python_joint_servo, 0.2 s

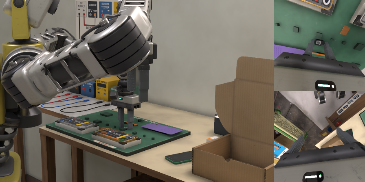R joints 124 55 -89 125 -57 101 -106, 300 -190 288, 0 0 -100, 0 100 0, 110. L joints 104 73 -125 102 90 -68 62, 398 395 25, 0 0 -100, -57 82 0, 34. Torso joints 372. Base. Camera 50 -1222 521, 23 95 -21, 97 -23 0
right.servo_j([2.160, 0.960, -1.560, 2.187, -1.002, 1.766, -1.854])
right.gripper.move(0.110)
left.servo_j([1.819, 1.277, -2.178, 1.782, 1.564, -1.194, 1.086])
left.gripper.move(0.034)
torso.move(0.372)
base.move(0.000, 0.000, 0.000)

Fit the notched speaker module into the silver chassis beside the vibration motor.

left.gripper.move(0.029)
